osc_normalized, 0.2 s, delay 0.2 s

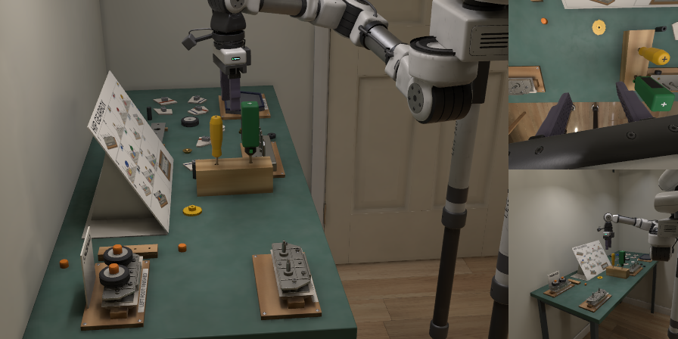R 656 -155 284, 0 1 -100, 21 -98 -1, 65. Base. Camera 713 1332 781, -7 -91 -41, -100 8 -1

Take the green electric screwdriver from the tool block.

[-0.097, -0.253, -0.036, 0.010, -0.003, -0.101, -0.18, 0.000, 0.000, 0.000]
